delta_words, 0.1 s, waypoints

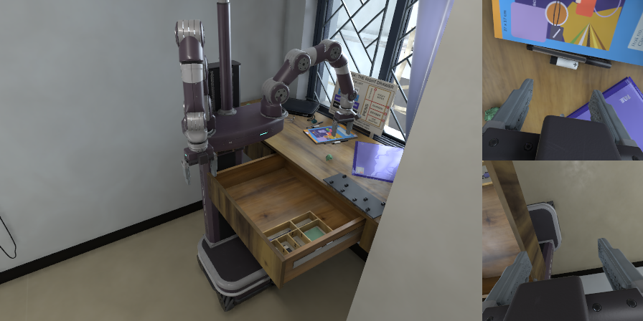R -152 631 887, 0 100 -1, -87 -1 -50, 94. L 543 735 1438, 0 100 0, 96 0 28, 79. Base. Camera 1696, 0 54 84, 100 1 0

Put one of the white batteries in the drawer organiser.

R right 0 tipaway 1 L left 7 down 38 away 12 cw 1 close 9 B500500500
